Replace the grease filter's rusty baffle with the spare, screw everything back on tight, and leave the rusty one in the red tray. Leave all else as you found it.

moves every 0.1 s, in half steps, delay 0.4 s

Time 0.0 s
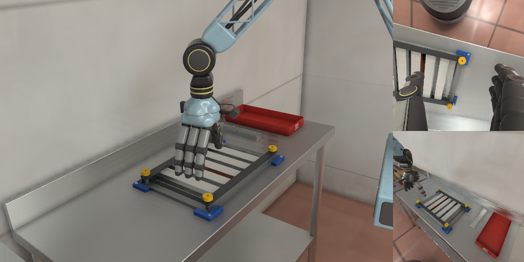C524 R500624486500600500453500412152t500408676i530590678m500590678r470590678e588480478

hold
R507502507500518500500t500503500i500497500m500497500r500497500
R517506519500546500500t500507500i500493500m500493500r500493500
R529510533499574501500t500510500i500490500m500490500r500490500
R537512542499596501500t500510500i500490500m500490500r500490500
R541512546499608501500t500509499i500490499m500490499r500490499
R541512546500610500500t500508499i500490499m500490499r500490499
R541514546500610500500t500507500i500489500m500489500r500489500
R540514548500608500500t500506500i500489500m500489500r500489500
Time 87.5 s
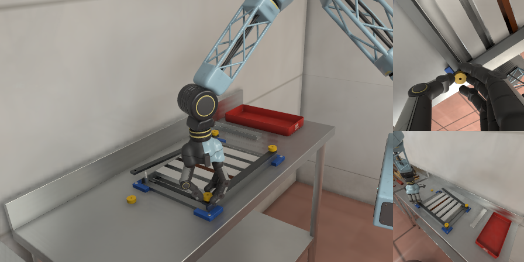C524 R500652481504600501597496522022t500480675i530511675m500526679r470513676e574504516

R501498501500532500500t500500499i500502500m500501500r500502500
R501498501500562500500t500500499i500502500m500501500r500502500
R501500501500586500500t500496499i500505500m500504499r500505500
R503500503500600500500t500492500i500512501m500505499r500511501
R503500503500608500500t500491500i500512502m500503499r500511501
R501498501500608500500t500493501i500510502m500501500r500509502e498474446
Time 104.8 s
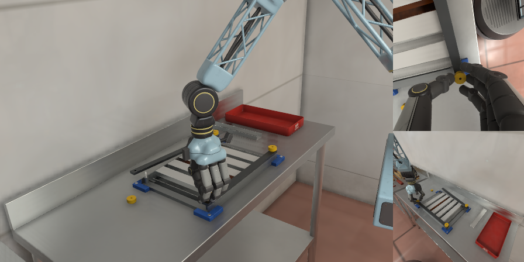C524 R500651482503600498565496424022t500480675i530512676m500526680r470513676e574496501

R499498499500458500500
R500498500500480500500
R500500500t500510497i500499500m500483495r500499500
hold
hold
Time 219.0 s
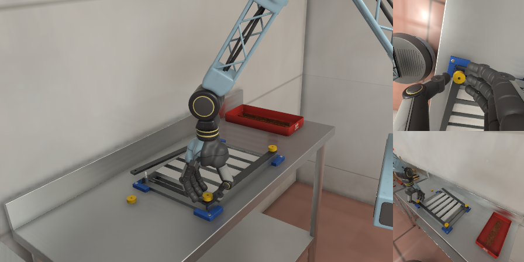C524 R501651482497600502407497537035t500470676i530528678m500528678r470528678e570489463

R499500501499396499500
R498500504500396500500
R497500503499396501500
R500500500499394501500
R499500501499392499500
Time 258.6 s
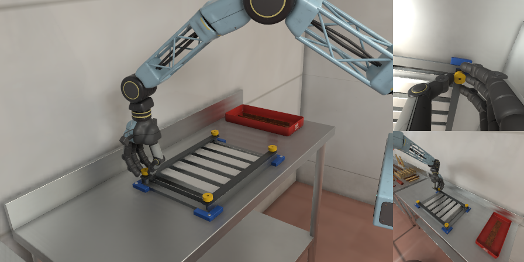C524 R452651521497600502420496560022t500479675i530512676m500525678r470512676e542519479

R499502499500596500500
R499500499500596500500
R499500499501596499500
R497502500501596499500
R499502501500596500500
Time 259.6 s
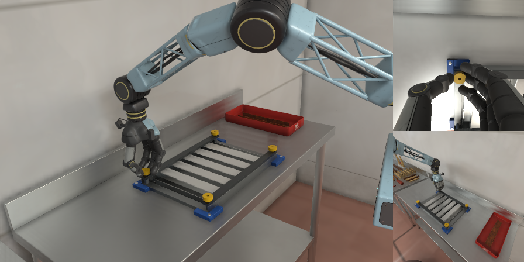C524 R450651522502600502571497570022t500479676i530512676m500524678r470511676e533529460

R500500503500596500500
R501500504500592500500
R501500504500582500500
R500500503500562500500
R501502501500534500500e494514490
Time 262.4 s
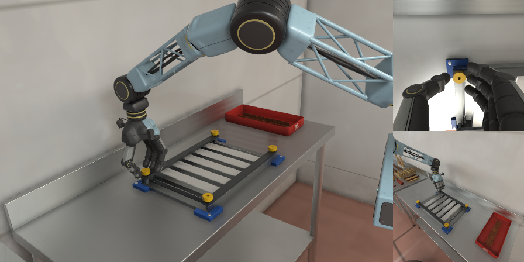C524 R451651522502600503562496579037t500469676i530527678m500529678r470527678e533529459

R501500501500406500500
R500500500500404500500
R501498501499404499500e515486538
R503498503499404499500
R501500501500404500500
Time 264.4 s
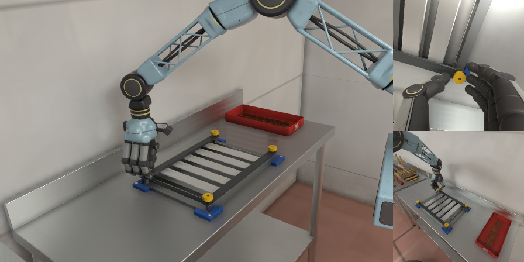C524 R451651522499600497470497405036t500469676i530528678m500528678r470528678e548521503

R499500501500400500500
R497498497500402500500
R499500496500406500500
R500500500499420501500
R501500499499440501500
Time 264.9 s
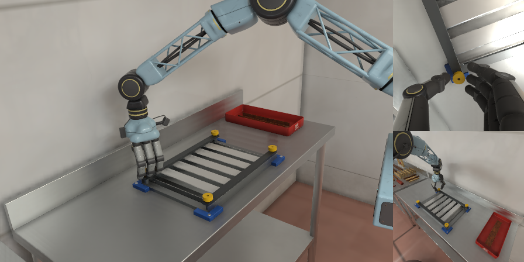C524 R451651522502600497556496417036t500469676i530528678m500528678r470528678e550526512

R500500500500470500500
hold
R500500500500500500500
hold
hold
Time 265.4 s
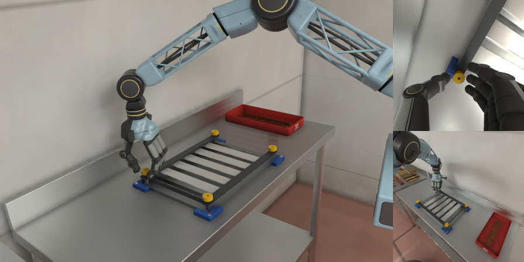C524 R451651522504600499597496478036t500469676i530528678m500528678r470528678e551530518

hold
hold
R500500497
R500502497
hold
hold
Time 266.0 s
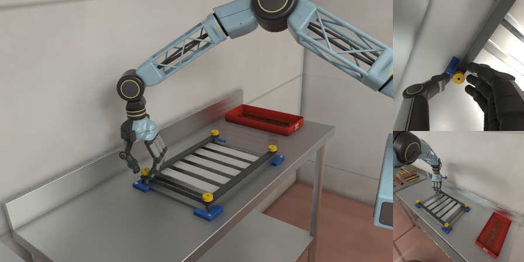C524 R451651522504600499598496482036t500469676i530528678m500528678r470528678e551530519

hold
Rt500503500i500497500m500497500r500497500
Rt500506500i500495500m500494500r500495500
R500502500500502500500m500495500r500495500
Rt500506500i500495500m500495500r500495500
R499502501500502500500t500506500i500495500m500500499r500495500
R499502501t500503499i500499500m500498500r500499500
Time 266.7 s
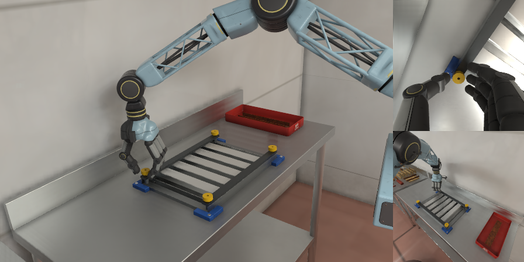C524 R451651522504600499598496482035t500470676i530527678m500528678r470527678e551530519

Rt500507497i500498499m500495498r500498499
R503502500500506500500t500512495i500496498m500491498r500496498
R501502501500526500500t500513495i500495498m500490497r500495498
R501500501500550500500t500513495i500495498m500489497r500495498
R501500501500576500500i500497499
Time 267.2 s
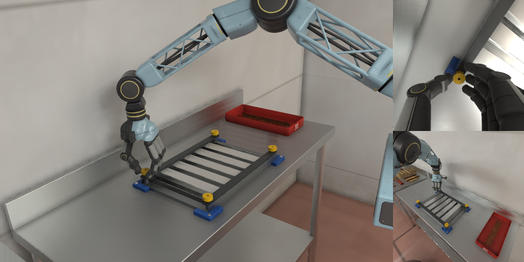C524 R450652522504600499598496480026t500476676i530520678m500526678r470520678e551530518

R503500503500592500500t500512496
R503500503501600499500r500499500
R504500502501602499500m500488497
R504500502500602500500
R504500502500602500500
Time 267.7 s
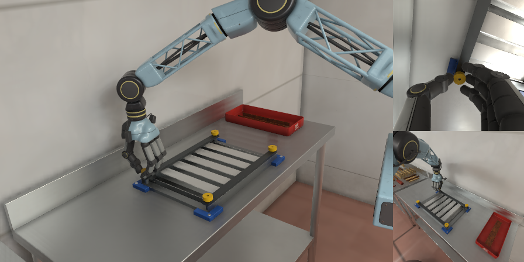C524 R450652522503600498587496451024t500478675i530515676m500525678r470515676e550529516

R504500502500602500500
R504500499501600499500
R504500499501600499500
R504500499501600499500e493480450
R506500498501600501500
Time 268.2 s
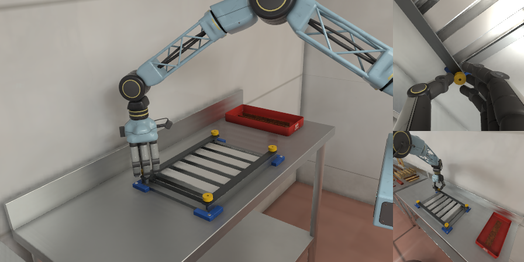C524 R451652523501600496516496401023t500479675i530515675m500526678r470514676e549525509

R504500496500600500500i500499500m500485496r500499500
R503500497500600500500
R503500497501600499500
R502498496501600499500
R502500496501598499500
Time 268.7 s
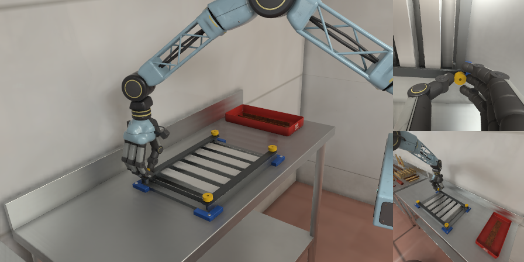C524 R452652523498600497433496426023t500479675i530515675m500526679r470514676e547520498

R502500496501596499500
R500500497500596500500
R500500497500596500500
R500500497500596500500
R497500497500596497500e479518446
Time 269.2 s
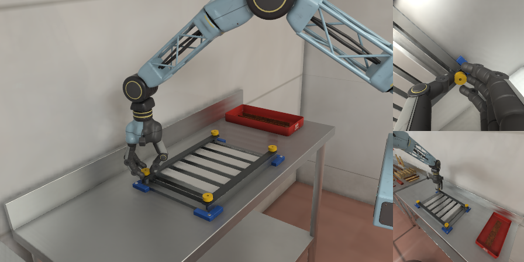C524 R452652522496600500400496506023t500480675i530514675m500526679r470514676e544518486

R497500497500596497500
R497500497500596500500i500499500m500483495
R499500499500596500500
R497500500500596500500
R497500500501596499500
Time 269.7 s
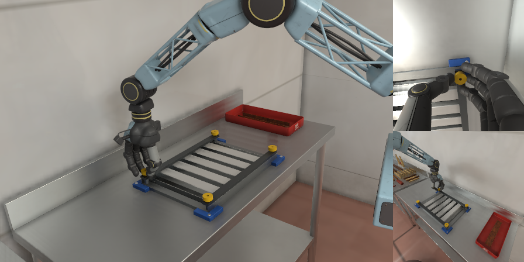C524 R452652521498600503439496579023t500480675i530514675m500526679r470513676e540520474

R497500500500596500500
R497500503500596500500
R497500503500596500500
R497500503500596500500
R500500503500594500500e483530472
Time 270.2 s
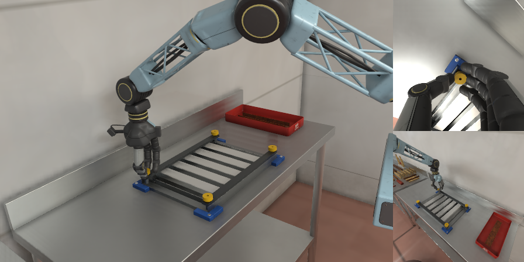C524 R451652521501600504521496598023t500480675i530513675m500526679r470513676e535526463

R500500503500594500500
R500500503500596500500
R501500504500596500500
R501500504500596500500
R501500504500592500500
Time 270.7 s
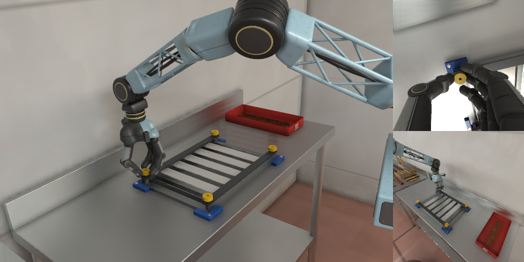C524 R450652521503600502587496549023t500479675i530513675m500526679r470513676e531533456

R501500504500580500500
R503500503500562500500
R501500501500534500500
hold
hold
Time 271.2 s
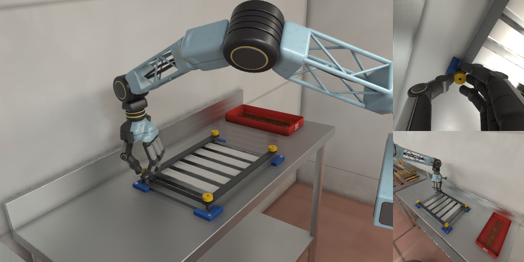C524 R450652522503600499594497467023t500479675i530513675m500526679r470513676e528539452

R501496499t500509497m500485495r500499500
R501494499t500504499m500493498
R503494500500498500500t500500499m500501500r500501500
R503494500500494500500t500500499i500501500
R501496499500472500500t500500499m500501500r500502500e501498499
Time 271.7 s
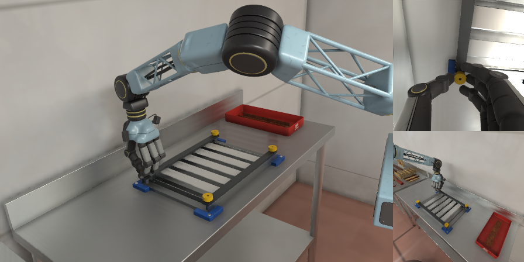C524 R450652523503600498581496441023t500479675i530513675m500526679r470513676e528540451

R500498497500448500500t500500499i500502500m500501500r500502500
R500500497500424500500t500499500i500503500m500502500r500503500
R500500497500412500500t500495500i500508501m500505500r500508501
R503500497500406500500t500492501i500511502r500510502
R502500496500404500500t500492501i500510502m500501499r500509502
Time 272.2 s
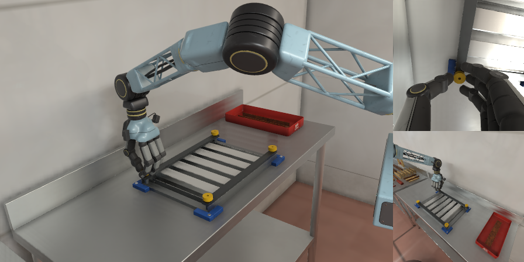C524 R450651523503600498585497448026t500477675i530514675m500527679r470514676e528540451

R503498497500404500500t500496500m500498499r500507501
R501498499500404500500t500499500i500504501r500504501e510478518
R501500499500404500500
R501500499500404500500m500499500
R501498501499404501500
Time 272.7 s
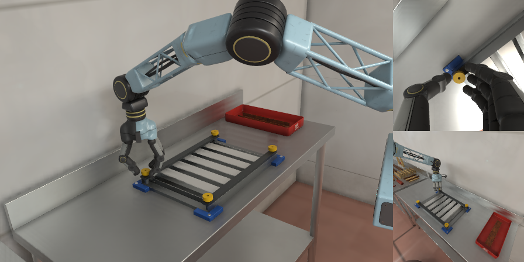C524 R451651522504600501598496522037t500471676i530524677m500531679r470524677e530534455

R503498500499404501500
R503500500500406500500
R501500499500406500500
R501498501500404500500
R501498501500404500500
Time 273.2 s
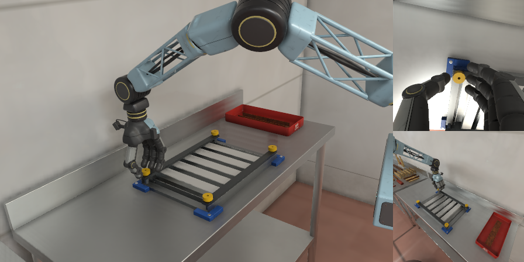C524 R451651522502600503547496588036t500469676i530527678m500529678r470528678e534528461

R503500500499404499500e513486536
R503500500499404499500
R501500501499404501500
R501500501499404501500
R500498503500404500500
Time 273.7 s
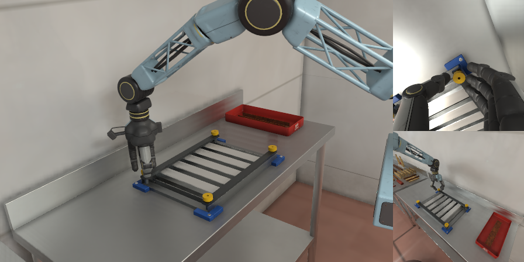C524 R451651522499600504464496593036t500469676i530527678m500528678r470528678e538522470

R501498501500402500500
R501498501500402500500
R501500504499400499500
R500502503499400499500
R500502503497400500500
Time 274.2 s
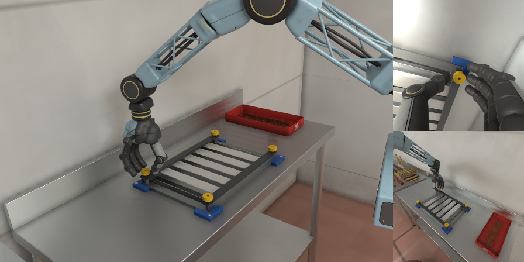C524 R451651522497600502406497533036t500469676i530527678m500528678r470528678e542519481

R499498501499402501500
R499498501499402501500
R500500500500400500500e508510536
R500500503500400500500
R499500501500400500500
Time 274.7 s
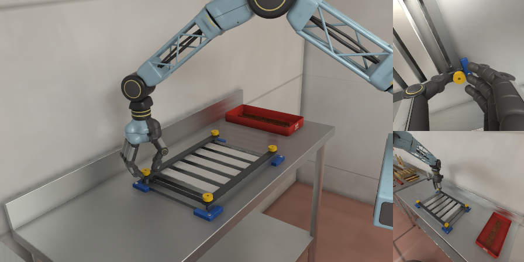C524 R451651522498600498415497447036t500469676i530527678m500528678r470528678e546519494

R497500500500400500500
R499500499500400500500
R499500499499402501500
R500500500499402499500
R499500501500400500500
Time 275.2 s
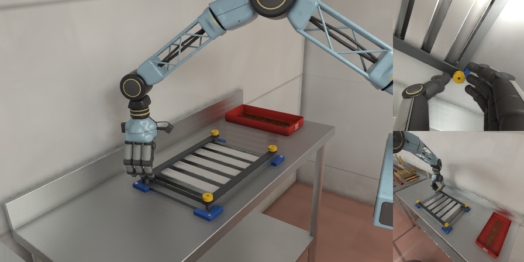C524 R451651522500600497488497401035t500469676i530528678m500528678r470528678e548522504

R497500497500400500500
R500500497500406500500
R500502500500418500500
R499500499499438501500
R501500499500468500500
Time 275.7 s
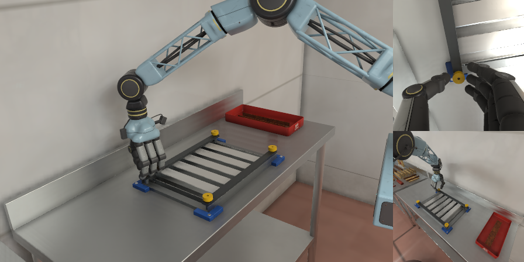C524 R451651522503600498570496428035t500469676i530528678m500528678r470528678e550527513

hold
hold
hold
Rt500502500i500498500m500497500r500497500
R500500500t500506500i500495500m500495500r500495500
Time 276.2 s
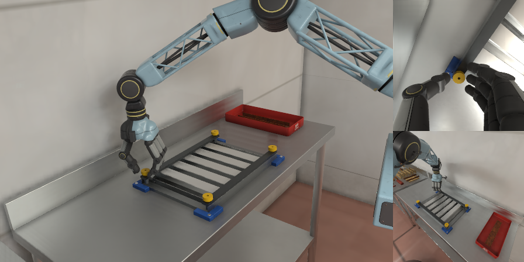C524 R451651522504600500598496483035t500469676i530528678m500528678r470528678e551530518

R500502500499502501500t500509500m500495500r500495500
Rt500504500i500495500m500495500r500495500
R500502500500502500500t500501500i500495500m500499500r500495500
R500504500t500502500i500499500m500498500r500499500
R500504500500502500500t500508498i500498499m500496499r500498499
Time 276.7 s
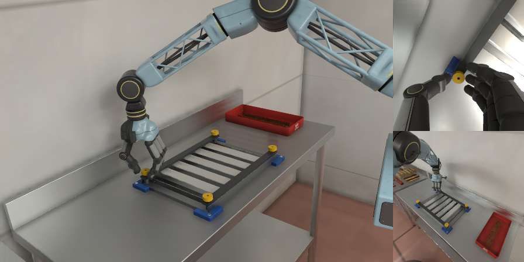C524 R451651522504600500598496483029t500472676i530525678m500525678r470525678e551530518

R500502500500506500500t500513495i500496498m500493497r500496498
R500500500500526500500t500514495i500495498m500491497r500495498
R501500501500552500500t500514495i500495498m500490497r500495498
R503498503500576500500i500497499
R503498503500592500500
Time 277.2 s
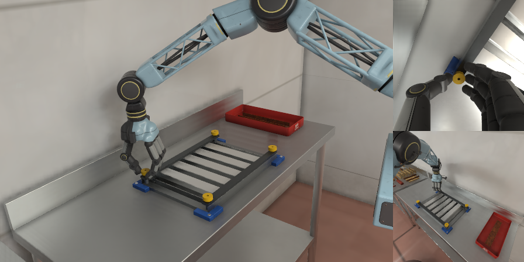C524 R451652522503600499598497481025t500476676i530520677m500524679r470520678e551530518

R503498503499600499500r500499500
R505498503500602500500m500489497
R505498503500602500500
R506498500501602499500i500499500r500499500
R504498502500602500500e491480457
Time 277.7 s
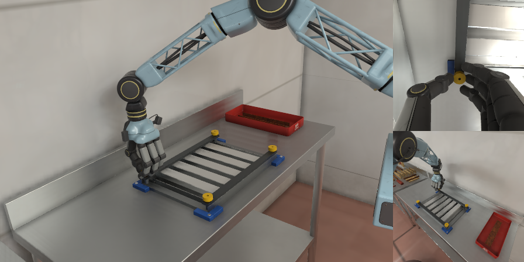C524 R450652522502600497572496430023t500478675i530515675m500525678r470515675e550528515

R506498500500600500500m500487496
R506498500500600500500
R506498500501600499500
R504498499501602499500
R504498496500602500500
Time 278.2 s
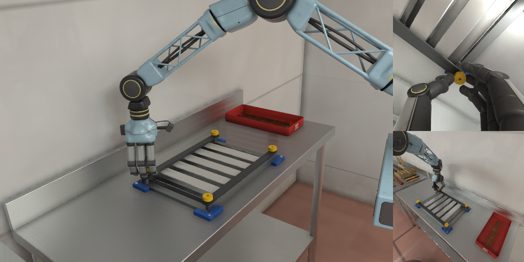C524 R451652523500600496490496401022t500479675i530514675m500525679r470514675e548524506

R504498496500600500500
R504498496501600499500
R502498496501600499500
R502498496500598500500t500509497m500484495
R502498496500596500500
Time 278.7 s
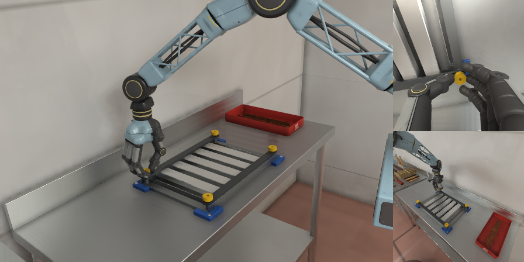C524 R452652522497600498416496446022t500480675i530514675m500526679r470513675e546520496

R500500497501596499500
R499500496501596499500
R499498496501596499500
R500498497500596500500e480514448
R499500499500596500500
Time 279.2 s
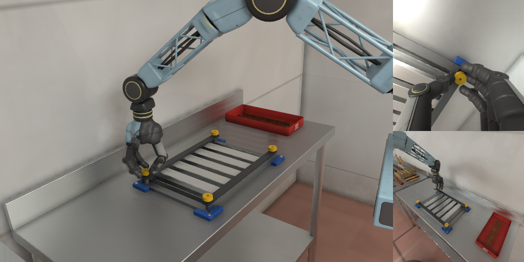C524 R452652522496600501405496530022t500481675i530514675m500526679r470513675e543518484

R499500499500596500500
R497498500500596497500
R497498500500596497500
R497500500500596500500
R499498501501596501500
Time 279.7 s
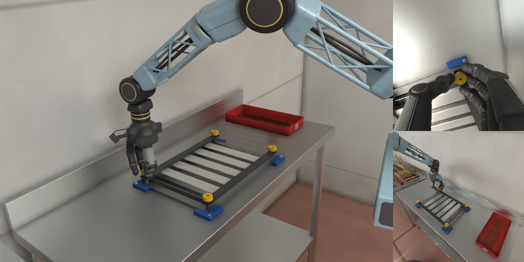C524 R451652521498600503461497592022t500480675i530514675m500526679r470513675e539521471

R499498501500596500500
R499500501501596499500
R499500501500596500500
R499500501500596500500e483530472
R500498503499596499500
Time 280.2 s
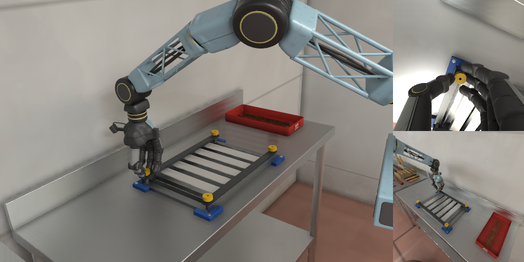C524 R450652521501600503544497590022t500480675i530514675m500526679r470513675e534527462

R500500503499596499500
R501500504500596500500
R501498504501596499500
R503498503501592499500
R503500503500580500500
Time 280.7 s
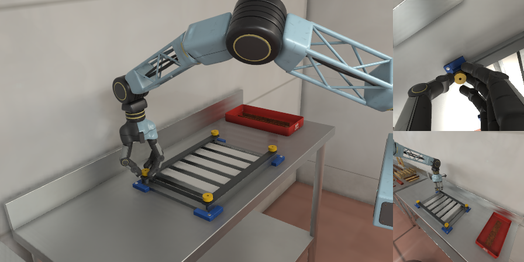C524 R450652522504600501597496525022t500480675i530514675m500526679r470513675e530535455

R503498503500562500500e494516487
R501498501500534500500
hold
hold
R501496499t500509497i500499500m500486496r500499500
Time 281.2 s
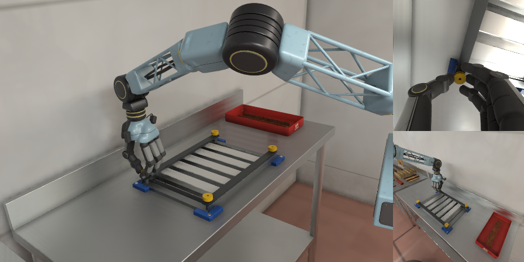C524 R450652523503600498586496449022t500480675i530514675m500525679r470513675e528540451

R503494497t500504499m500494498
Rt500500499i500501500m500501500r500501500
R501494499500494500500t500500499
R501496499500474500500t500500499i500502500m500501500r500502500
R501498499500448500500i500502500m500501500r500502500
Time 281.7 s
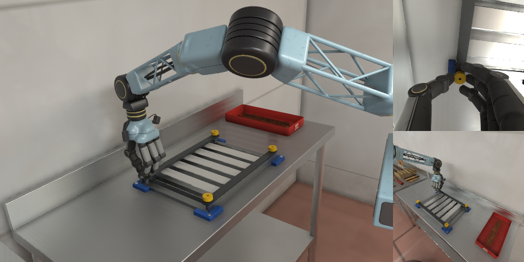C524 R450652523503600498581496442022t500479675i530514675m500525679r470513675e527541450

R501498499500426500500t500499500i500503500m500502500r500503500
R500500497500412500500t500495500i500507501m500505500r500508501
R502500496500404500500t500493500i500509502r500510502
R501500499500404500500t500492500i500509502m500503499r500509502e509480516
R501498499500404500500t500496500m500500499r500506501
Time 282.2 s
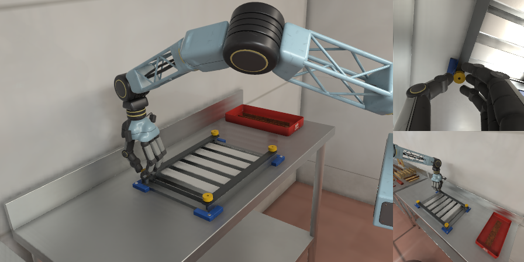C524 R450651522503600499593497463027t500476675i530516675m500527679r470515675e528539451

R501500499500404500500t500499500i500504501m500498499r500504501
R501498499500404500500m500497500
R503500497499404499500
R501498499499404501500i500501500
R503500500499404501500
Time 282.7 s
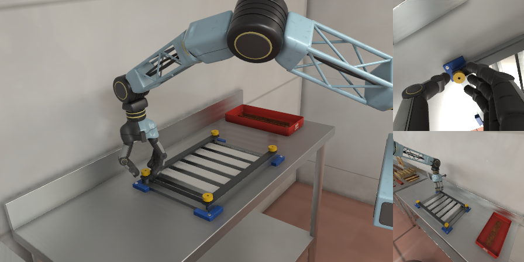C524 R450651522503600502589496545038t500469676i530526677m500531678r470526677e531534455

R504498502500406500500e514478528
R503500500500406500500
R500498500500404500500
R501498501499404501500
R504500502500404500500
